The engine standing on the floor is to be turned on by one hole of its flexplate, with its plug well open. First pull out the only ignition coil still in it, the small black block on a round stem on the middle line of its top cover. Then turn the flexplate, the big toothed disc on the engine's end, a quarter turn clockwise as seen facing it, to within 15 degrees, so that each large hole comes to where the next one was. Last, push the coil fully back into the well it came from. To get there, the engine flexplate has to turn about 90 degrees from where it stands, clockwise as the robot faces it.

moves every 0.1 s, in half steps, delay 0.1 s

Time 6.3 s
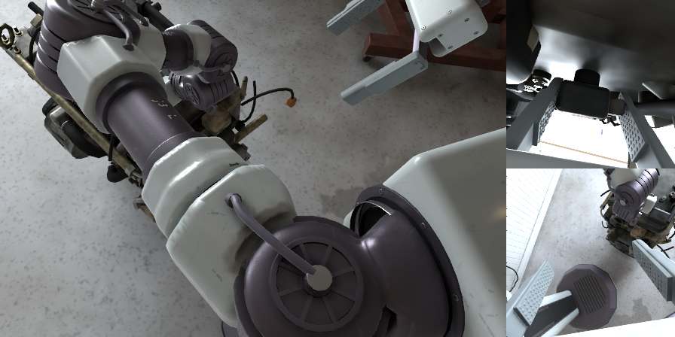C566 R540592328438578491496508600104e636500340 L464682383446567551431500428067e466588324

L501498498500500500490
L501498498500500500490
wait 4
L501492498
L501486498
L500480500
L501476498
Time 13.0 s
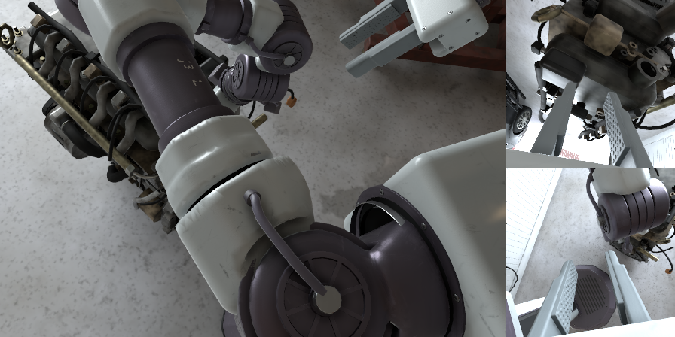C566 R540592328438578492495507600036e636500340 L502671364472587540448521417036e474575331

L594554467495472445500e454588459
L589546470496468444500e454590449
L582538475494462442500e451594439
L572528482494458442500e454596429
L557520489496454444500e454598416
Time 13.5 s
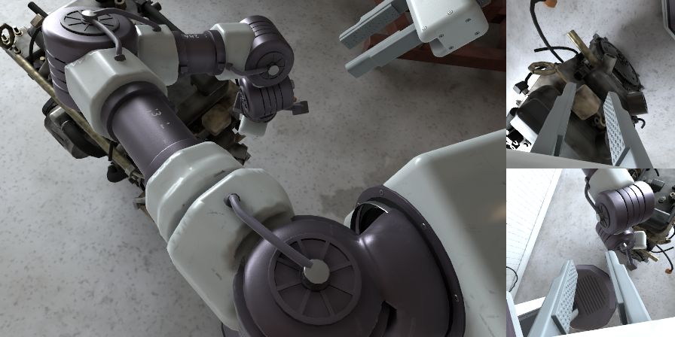C566 R540592328438578491495507600036e636500340 L522682357504595532485532406036e464596320

L539514495497450445500e454592406
L519512502498448448500e459586397
L508510503499448449500e464580391
L504510501501454453500e473576388
L514508495504464455500e484572391
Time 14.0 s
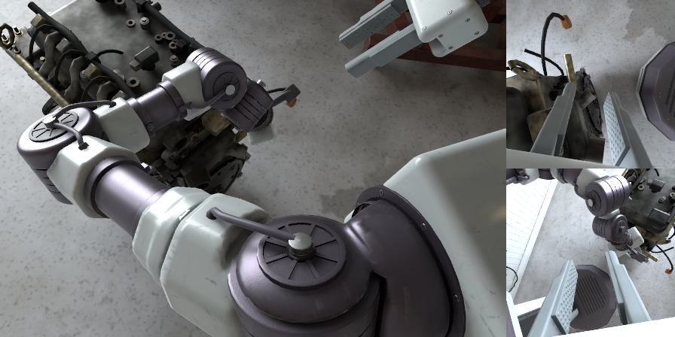C566 R540592328438578491495507600036e636500340 L528685357529588537537525411036e456616297

L531506489509474456500e497572394
L553500481515482458500e510572396
L574490476519490459500e523572399
L585480472525494461500e533570399
L584470474528494464500e540564399
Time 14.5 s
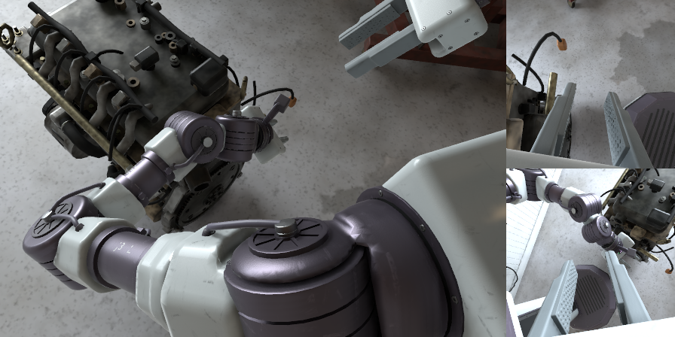C566 R540592328438578491495507600036e636500340 L540685353551570551556518419036e458633273

L571464474532490469500e545558396
L551456476532486472500e551552392
L527458478532480479500e552542391
L509458479531474483500e553534392
L492460478529470489500e556524392
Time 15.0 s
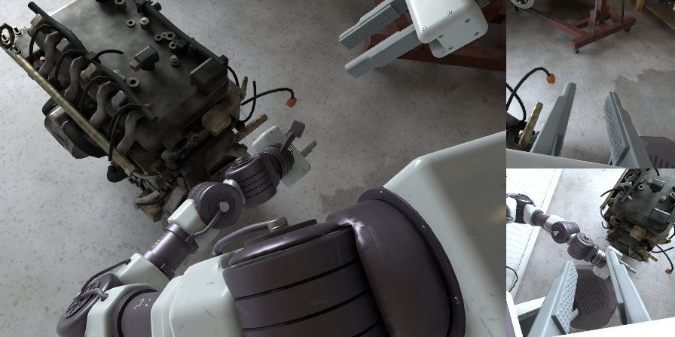C566 R540592328438578491495507600036e636500340 L550676348554544571570523432036e469644248

L475466473524468496500e558518393
L462470471522464502500e561510395
L453476463518462506500
L442482457513460510500
L435488450507460513500
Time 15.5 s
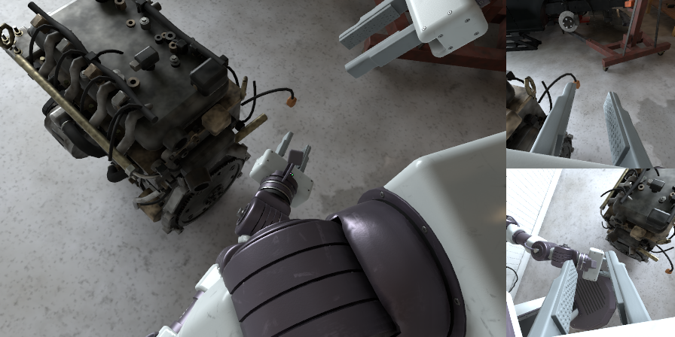C566 R540592328438578491495507600036e636500340 L541670340531532589585533459036e482645224

L432494444503460515500
L431500439498460519500e560482420
L429506435494462521500
L432508432491466521500
L434510431490468520500
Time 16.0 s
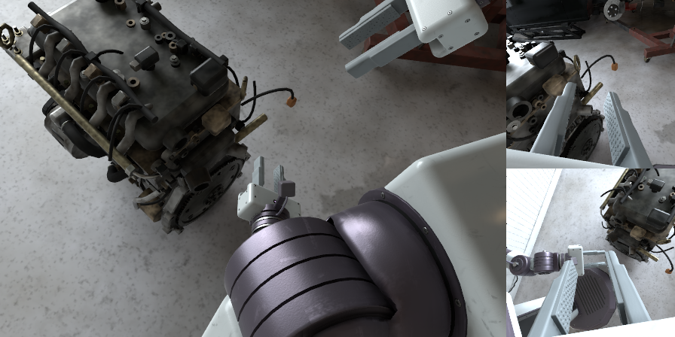C566 R540592328438578491495507600036e636500340 L524671326498536593587546484036e494640205

L443508433488472519500e541476451
L449510435486476517500
L457508441486480515500
L464506452489484511500
L475506460490488510500
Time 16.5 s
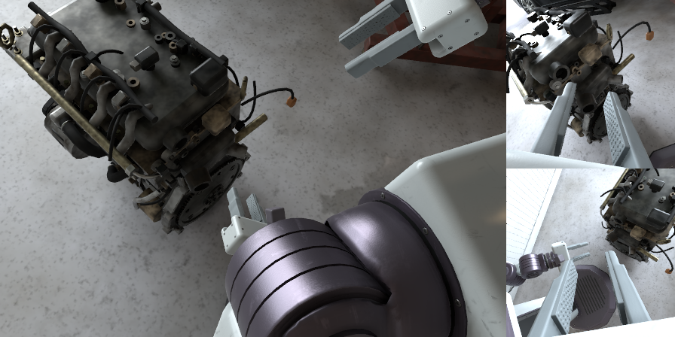C566 R540592328438578491495507600036e636500340 L511673312476544587583556494036e502634195

L482504471492492507500
L489502481496494505500
L496498492499496502500
hold
hold
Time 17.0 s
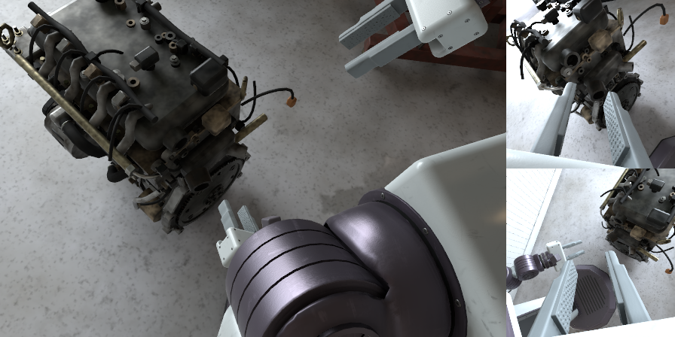C566 R540592328438578491495507600036e636500340 L509674308471546584581558496036e504632192

hold
L482520516
L463538535
L448552548
L448552548e441526553
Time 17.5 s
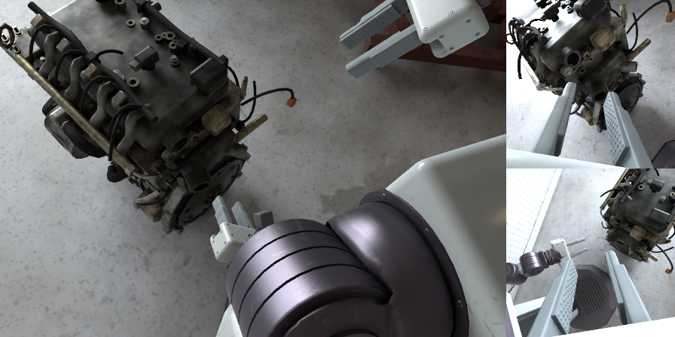C566 R540592328438578492495507600036e636500340 L503679313471546584581559496036e499636198

L449552546
L454548543
L468532528
hold
hold
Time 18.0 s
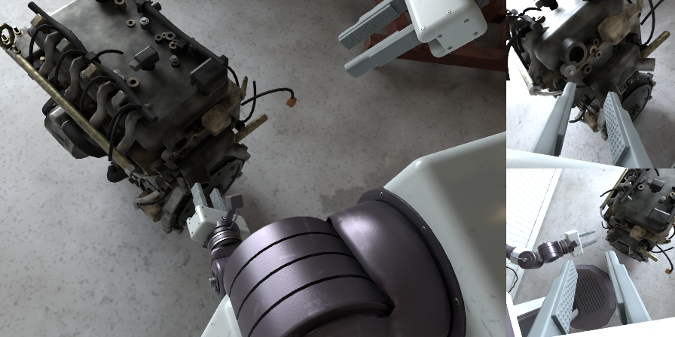C566 R540592328438578492495507600036e636500340 L494689322471546584581558496036e490640207

hold
hold
hold
R495500496499498502500
R488500493498496503500
R479500488495492506500e483508515
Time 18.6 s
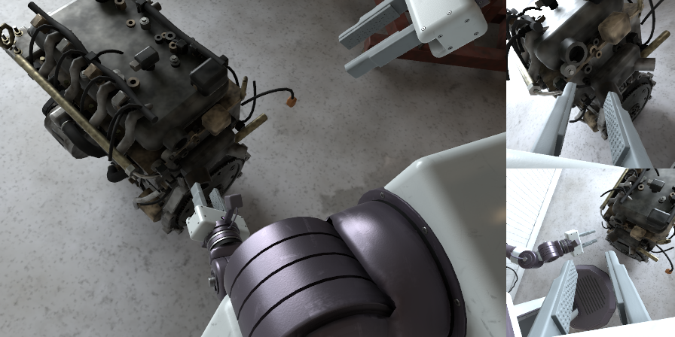C566 R539592328438578491495508600036e635501341 L494689322471546584581558496036e490639207

R469500488494490508500e477512520
R458500485491486511500e468516528
R451502482489482514500e462524536
R441500482488480519500e457530542
R434500481488480521500e450540548
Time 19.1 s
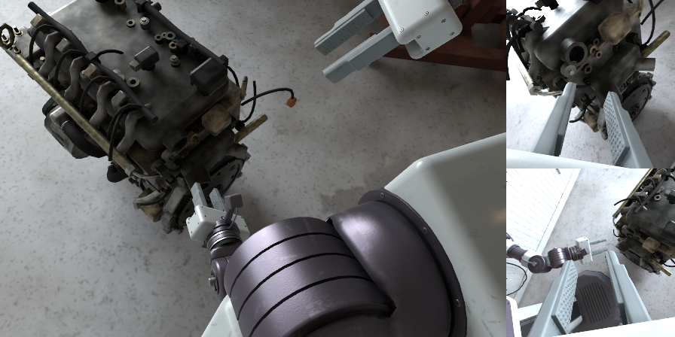C566 R530593325433571479483513598036e627505348 L494689322471546584581558496036e490640207

R426498481489480527500e444548553
R421500481488480531500e437556555
R417500486489480537500e433568557
R413500488488482541500e429580556
R413502491490484545500e425592554
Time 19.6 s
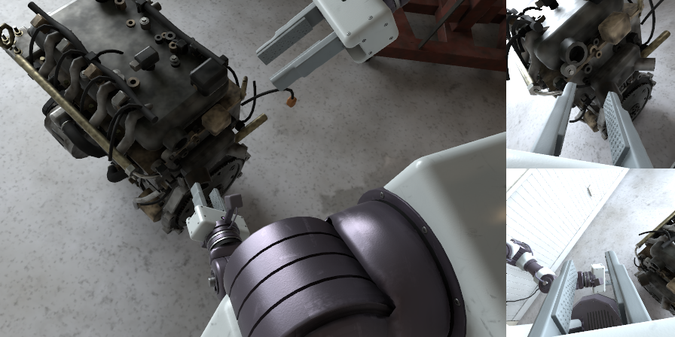C566 R511593321424551461463516592036e612518360 L494689322471546584581558496036e490639207

R411504494492486549500e419604551
R413506498494490554500e419616546
R420508499496496558500e418628537
R429512500495502559500e422638528
R442512496493506558500e430646519
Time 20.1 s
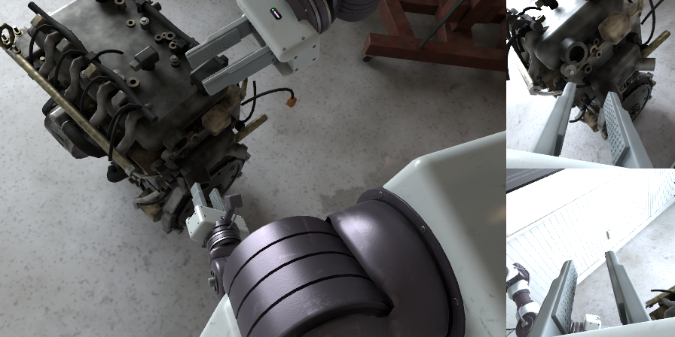C566 R490595320414515452451502587036e593544370 L494689322471546584581558496036e490639207

R460512486484508551500e443658511
R480510474469508539500e467660507
R497502468456506527500e495660504
R505496471446504517500e515660497 L503500500
R507488485440506512500e524652488
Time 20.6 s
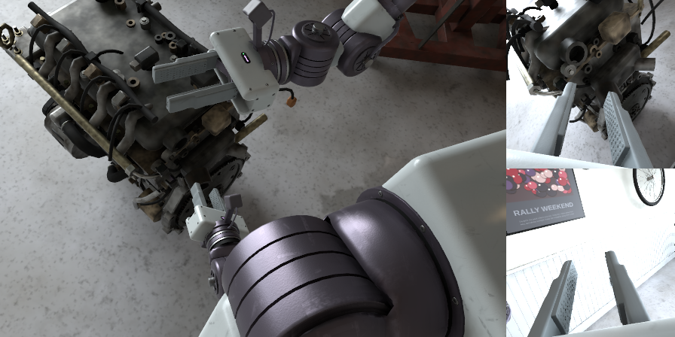C566 R483597316412477458455506589036e587581371 L494689322471546584581558496036e490640207

R503488502440512509500e528650476
R498494522437518506500e533650465
R496502540439524503500e531642453
R497516556437528499500e531636441
R501528567441532495500e534626433
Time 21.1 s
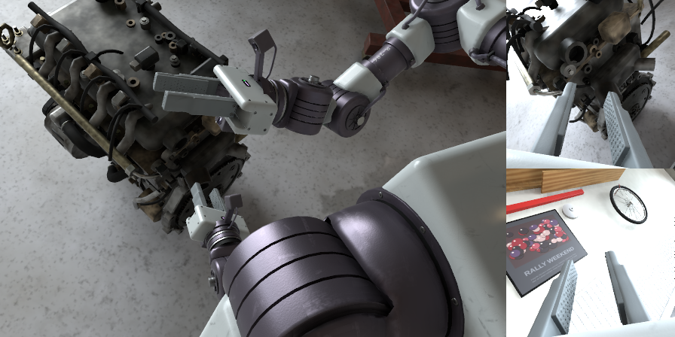C566 R482596320411457487465548581036e594615363 L494689322471546584581558496036e490640207

R506542573441532492500e536618424
R515558575442532490500e538610418
R524572574443530489500e539600414
R529584571445530485500e539590411
R534598567445530483500e537580407
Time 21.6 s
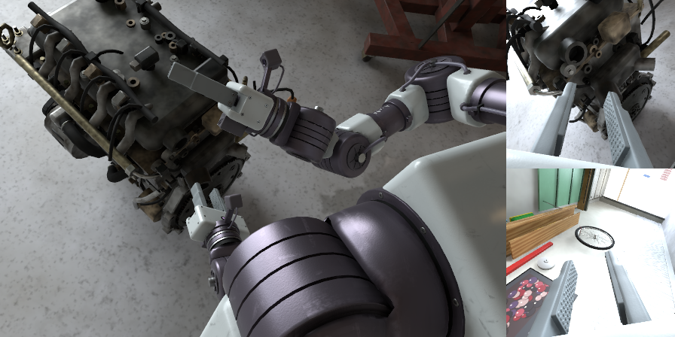C566 R484609337410468529488583555036e603640344 L494689322471546584581558496036e490640207

R539614561444532477500e532570403
R544628552444530474500e529560404
R548636540442528470500e524550404
R553638523445526470500e522542410
R555636507446522468500e518534412
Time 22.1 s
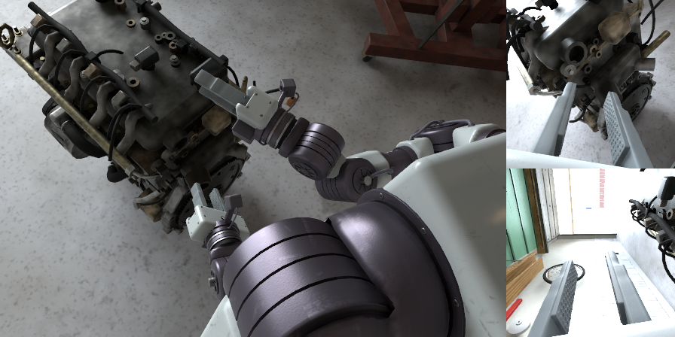C566 R494638350418506557515598511036e610654322 L494689322471546584581558496036e490640207

R558628494449520471500e515528418
R557614486454516474500e515522425
R554602479459514478500e513518434
R550588478465512480500e511514443
R544574476468510483500e508510451
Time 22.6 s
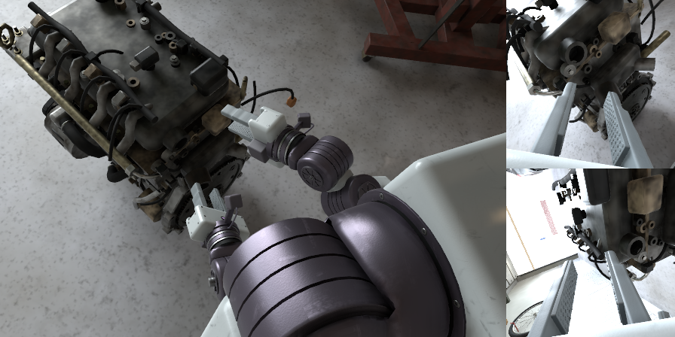C566 R507666348432545557535589471036e614659305 L494689322471546584581558496036e490640207

R538558477475508486500e505506461
R532546479480506490500e506504469
R522530484488504493500
R513516493492502497500
hold
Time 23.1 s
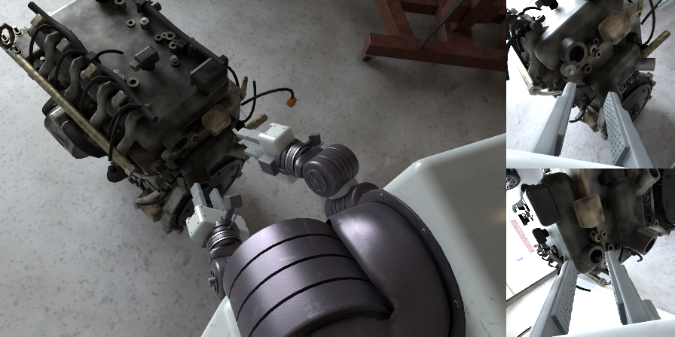C566 R514678343439561551541579454036e616660298 L494689322471546584581558496036e490640207

R503500500
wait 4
R503498500
R504496498
hold
hold
hold
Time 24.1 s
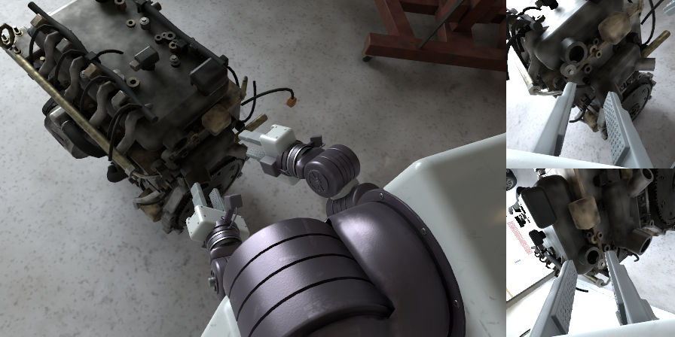C566 R514679343439561551541579454036e616660298 L494689322471546584581558496036e490640207

R502500501
R502504501 L503502500
R503510500e495512496 L503510500e498510499
R501518498e495522496 L503518500e498520499
R501526498500500500500e494530498 L501526498e498530499
R502532501e497534500 L501530498e498534499
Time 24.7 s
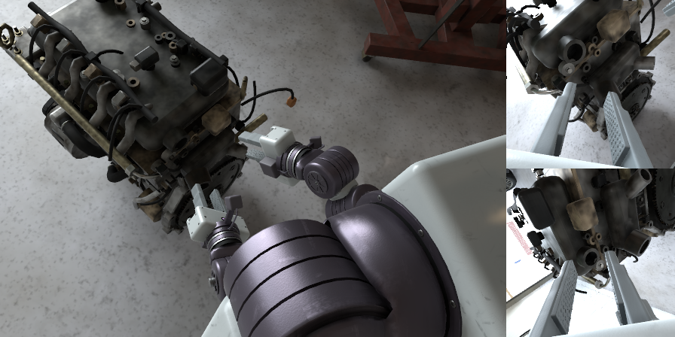C566 R514681343440561551541579454036e616663298 L494692322471546584581558496036e490643207

R503540500e497542500 L501540498e500542500
R503548500e498548499 L502548501e500548500
R501554498500500500500e502550501 L500554500e502550501
R501560498e504548501 L500558500e500550503
R501554498e504546501 L501554498e500548500
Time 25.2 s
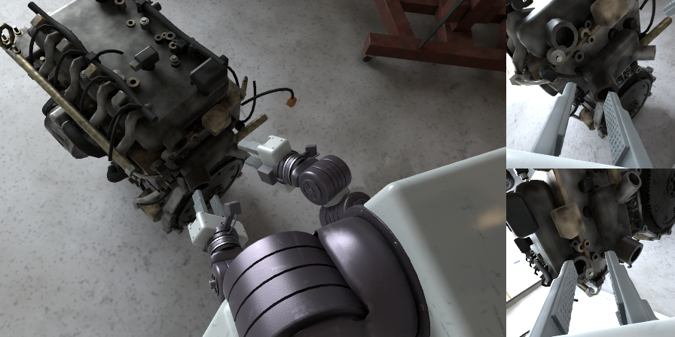C566 R514693343440561551541579454036e616674298 L494703322471546584581558496036e490654207

R503550500e503546500 L503550500e502548501
R503544500e500546500 L503546500e500546500
R503542500e500546500 L503542500e500546500
R501542498e500546500 L503542500e498544499
R501544498e500546500 L501544498e500546500
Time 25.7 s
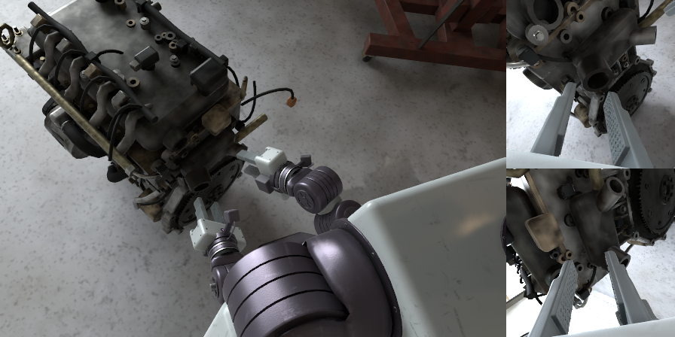C566 R514704343440561551541579454036e617685298 L494715322471546584581558496036e490665208

R503544500e500546500 L501544498e500546500
R503542500e497546500 L501542498e498546499
R503546500e500548500 L503544500e500546500
R500546500e498548499 L503546500e500548500
R500548500e500548500 L502548501e500548500
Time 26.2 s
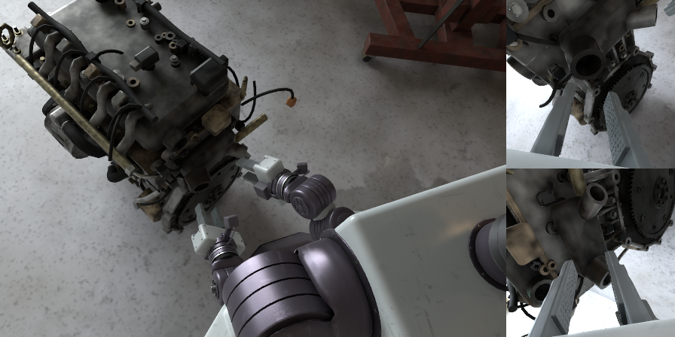C566 R514716343440561551541579454036e617696298 L494726322471546584581558496036e490676208

R501546498e499548502 L500546500e500548500
R503546500e499548502 L500546500e500548500
R503546500e500548500 L501546498e500546500
R502546501e500548500 L501546498e500546500
R501546498e500548500 L503544500e500546500
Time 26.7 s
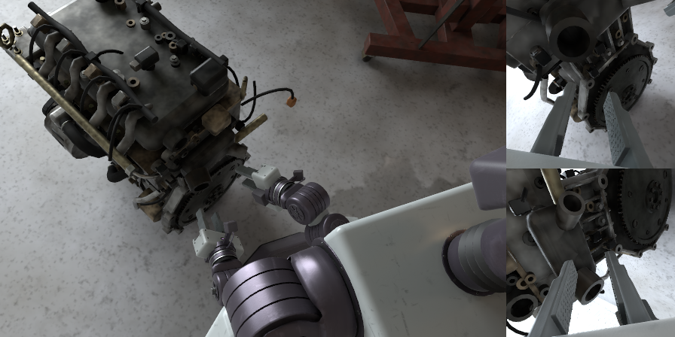C566 R514727343440561551541579454036e617708298 L494737322471546584581558496036e490688207

R501544498e498548499 L503544500e500546500
R501546498e500546500 L503546500e500546500
R500546500e500546500 L500546500e500546500
R502544501e499546502 L500544500e500546500
R502544501e500546500 L500544500e500546500
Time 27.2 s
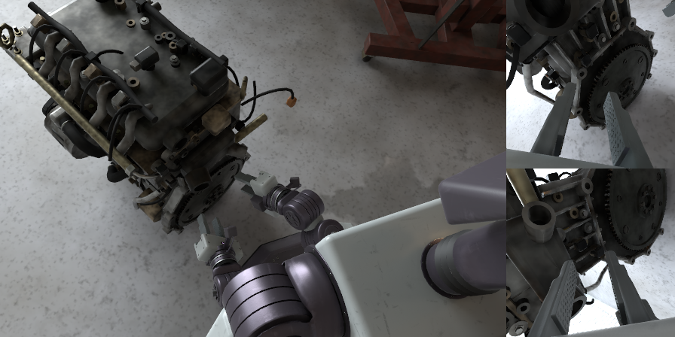C566 R514738343440561551541579454036e617719298 L494749322471546584581558496036e490699208

R501544498e500546500 L501544498e498546499
R501546498e500546500 L501546498e500546500
R501544498e500546500 L501544498e500546500
R502544501e500546500 L503546500e500546500
R503544500e500546500 L502544501e500546500
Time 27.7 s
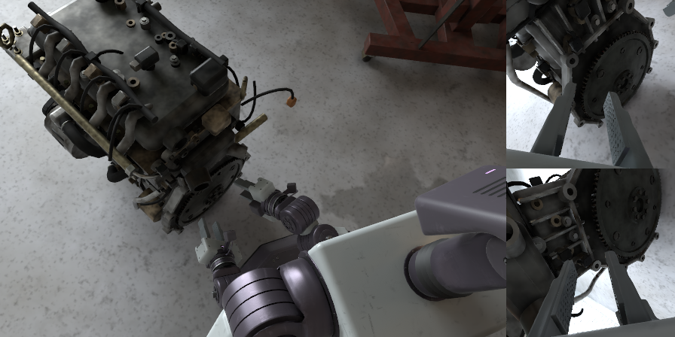C566 R514749343440561551541579454036e617730298 L494760321471546584581558496036e490710207

R501544498e498546499 L500542500e500546500
R501544498e498546499 L500542500e501546498
R500544500e497548500 L501544498e498546499
R502546501e499548502 L500546500e500548500
R500546500e500548500 L500546500e500548500
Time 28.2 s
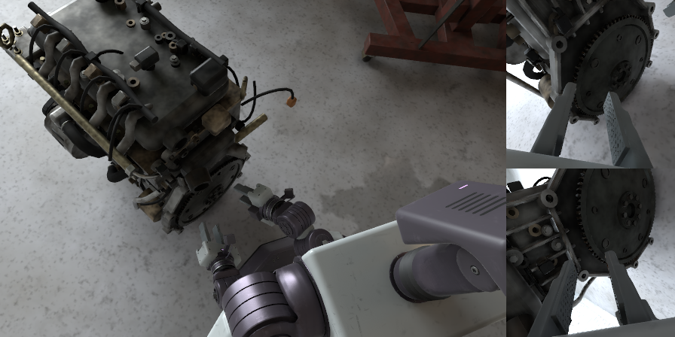C566 R514760343440561551541579454036e617741298 L494770322471546584581558496036e490721207

R501546498e500548500 L500546500e500548500
R501544498e498548499 L503544500e500546500
R501538498e496546499 L503538500e498546499
R500532500e493544499 L500530500e500542497
R500522500e494534501 L500522500e500530497
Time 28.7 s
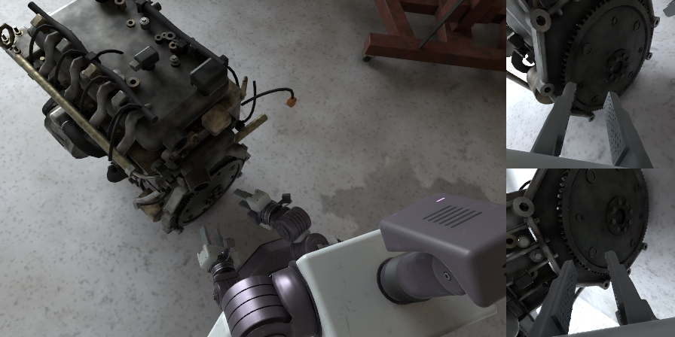C566 R514771343440561551541579454036e616752298 L494781322471546584581558496036e490732207

R502514501e497520500 L500516500e498518499
hold
hold
hold
R481504518 L481502518500504497497
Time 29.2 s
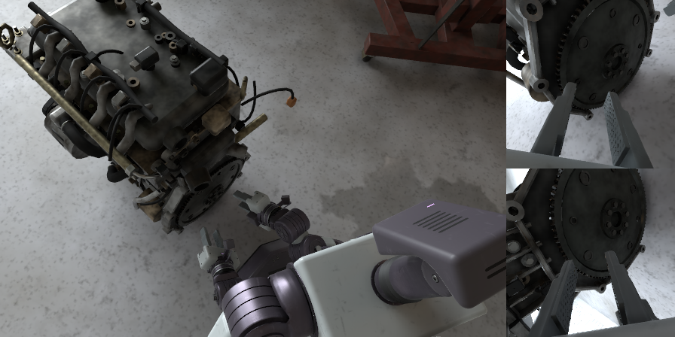C566 R514773343440561551541579454036e616755298 L494784322471546584581558496036e490734207

R462508539 L462506539498508493500
R448508554 L447506552495510491500
R449508552 L448506551496510489500
R448506554 L448504551496510489500
R449506552 L451508550496512489500
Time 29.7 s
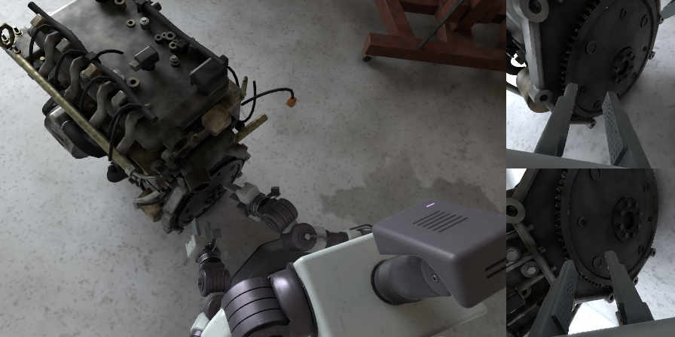C566 R505775352440561551541579454036e608753305 L484785331479549585584553490033e473731217

R456510544 L458508548496510492500
R463514535 L466510544498508493500
R469516527 L479514537498504496500
R476516522 L487516533
R478518518 L495516529
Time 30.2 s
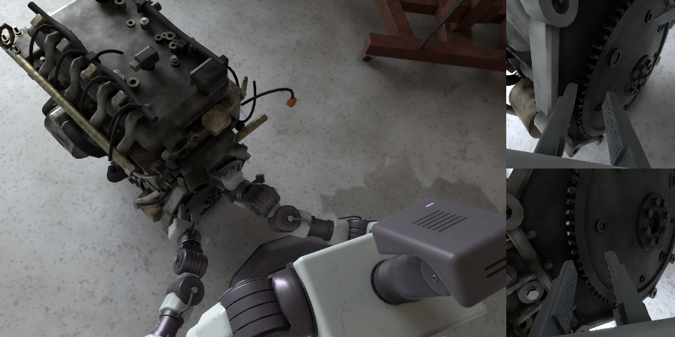C566 R495778362440562551541579454036e600751308 L476788342487552584586548483033e465729226

R482518516 L498514529
R489512511 L499510517
hold
hold
R494504505502500501464 L497502508500500500469
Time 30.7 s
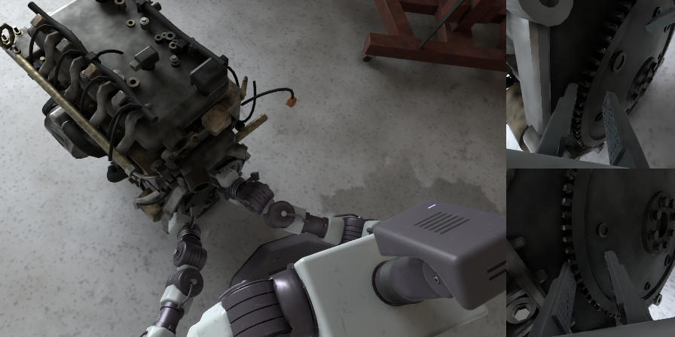C566 R493781364440562551541578453035e598750308 L476790345487552584586548483031e466731228

hold
hold
hold
R495502506
hold
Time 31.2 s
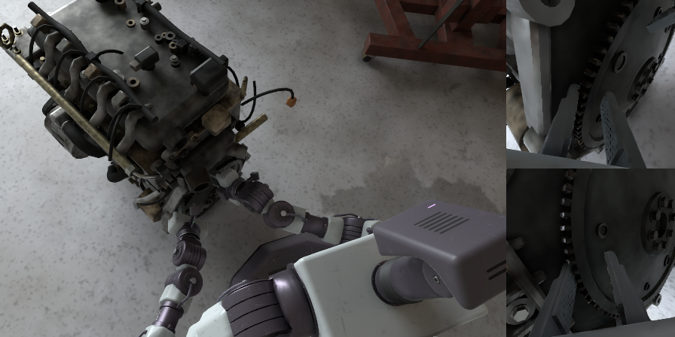C566 R493781364441563551542578453034e598750309 L476790346488553584586547483027e465730229

L498500506
hold
hold
R495506509501502506500 L501500508499498504500
R496510512498502509500 L504500511498498506500
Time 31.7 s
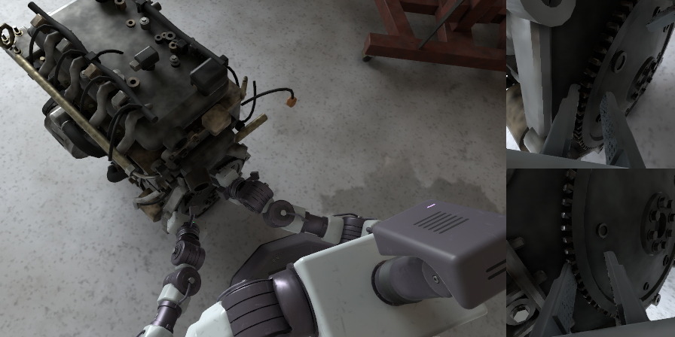C566 R493781364441563550542577453034e598750309 L476790346489553584586547482026e465730229

R495514516494502511500 L506500515495498506500
R494518521493502512500 L508498519495498509500
R496518525493502512500 L510496520495498509500
R498520526494502511500 L511494521497498508500
R499520530493504512500 L513494525498498506500
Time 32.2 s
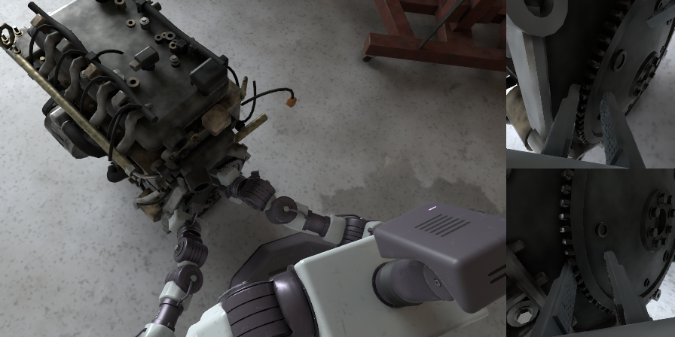C566 R493781364438563546540577450034e599750308 L475790346485558580584551479026e465731230

R503520532496506512500 L516492528499500504500
R504522534496506512500 L517490531502500504500
R505522536497508510500 L518488532503500502500
R506524538497508510500 L518488532505500504500
R508524539498508509500 L520486533506502502500
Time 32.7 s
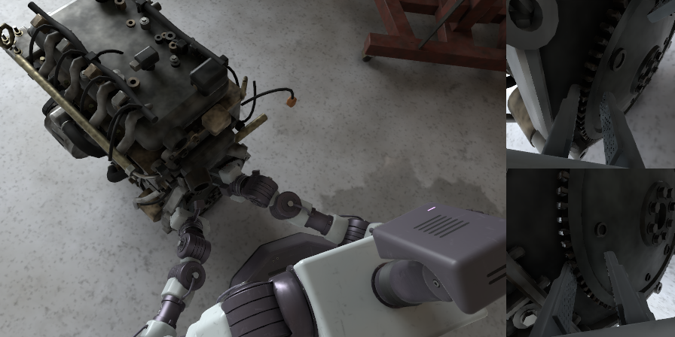C566 R493781364434562543537576446034e600751307 L476790346482562576581553477025e465732232

R509524540499508507500 L521486534506502502500
R509526540501508506500
R511526541501508506500 L521488534506500499500
hold
R512526543502508504500 L521490534506500499500
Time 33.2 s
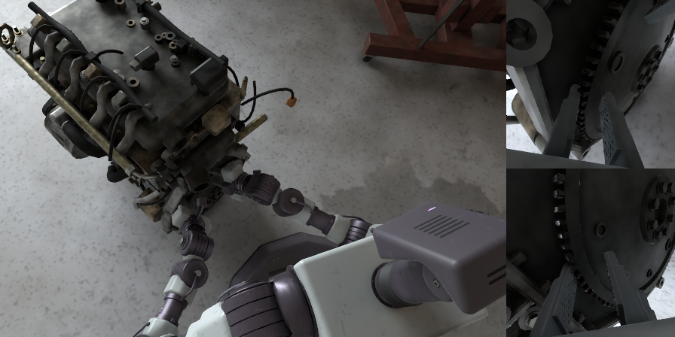C566 R493781364432561540534575444034e601751306 L476789346479563575580555476024e466733233

R513528545502508504500 L520490533506502499500
R514528547499510504500 L521490534506502499500
R514528547500510503500 L520492533506500499500
R516530548500510503500 L520490536506500499500
R518530549502510504500 L522490537504502501500
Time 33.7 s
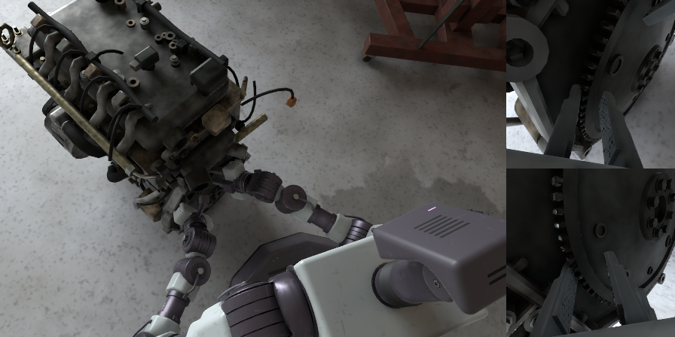C566 R493781364430560538532574441034e601751306 L477788347478565573578557474023e467734235

R499502502500500500500 L500502500500500500500
R498502499
hold
R497504500
R496504499 L499506502
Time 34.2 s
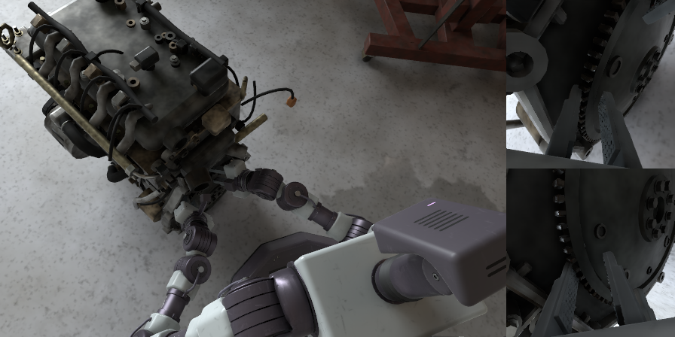C566 R494781365430561537533573440031e601751307 L477788347478565573577557472022e466733235

L498508499
R494506498508502499500 L499508504508496493500
R493510502516502495500 L503510510518496486500
R491514505522502492500 L503512515
R489518507522502492500 L505512519506496495500
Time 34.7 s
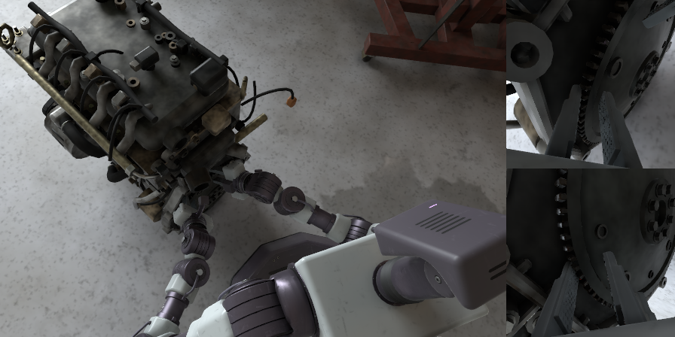C566 R494781365434561543533576444032e601751307 L477787347481560578580555477022e466733232

R487522513 L506512522497496500500
R488526519506500502500 L509510525496498502500
R488528521501500506500 L510508526496498505500
R490528523498500509500 L511506529496498505500
R492528527495500509500 L512506530498498503500
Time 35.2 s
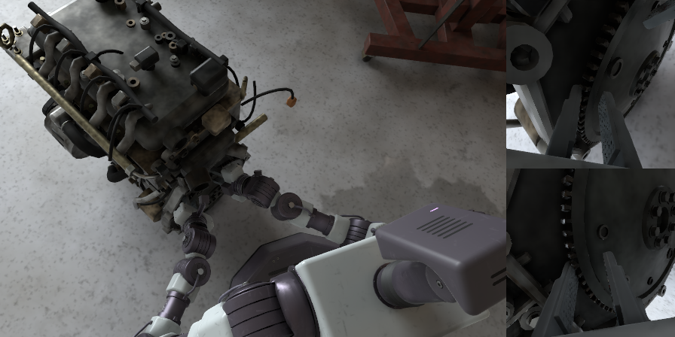C566 R494781365435561545535577447031e601751308 L477787347478563574579556475022e467734234

R495530529494502511500 L514504531499498502500
R495530532495504509500 L514502534502500501500
R497532533497504508500 L516502535
R500504503500500500500 L500504503500500500500
R500504503500500500500
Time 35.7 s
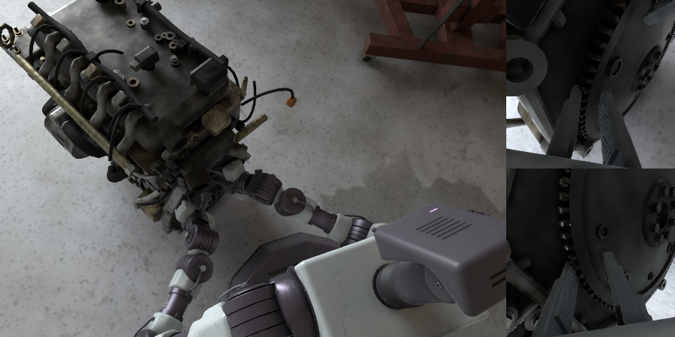C566 R494780365432560542533576444031e602751307 L477787347476566571577557472021e467735236

R500504503 L500504503
R499506504 L499504504
R499506504 L502504504
L502504504502498497500
R497514508507504498500 L504506508512498491500
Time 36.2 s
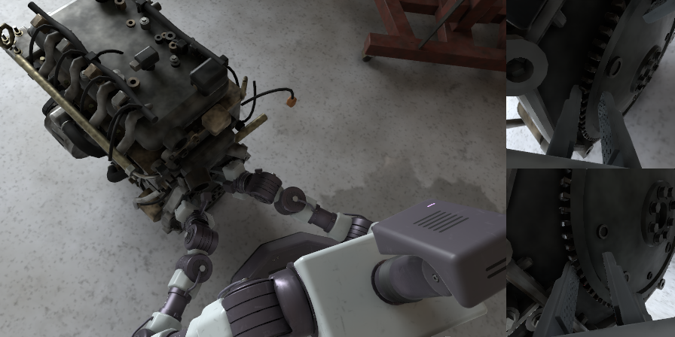C566 R494780365432561541534576444030e602751308 L477787347477566571577557472021e467734235

R495522514515508494500 L506508515522498484500
R492526519514506495500 L507508521
R490530523507502501500 L509510525508498493500
R495532526499502504500 L510510526499498502500
R494532528498502506500 L511508529498500503500
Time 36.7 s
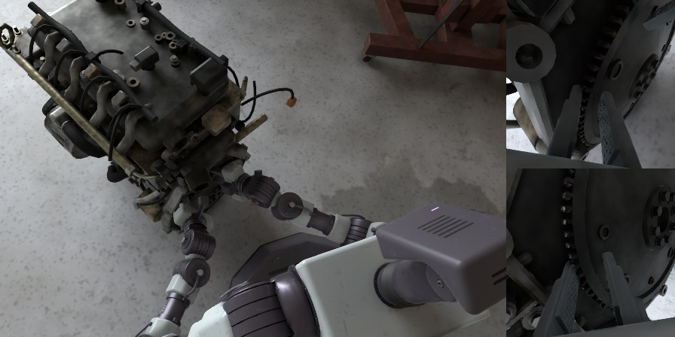C566 R494780365435560546534577447030e601751308 L478787347480562576580555477021e467733233

R497534530494502508500 L512508530496500505500
R497534533494504508500 L514506531498500503500
R500534536494504508500 L516504535499500502500
R502536537497504508500 L517502536502500501500
R503536538497506508500 L519502538502500501500
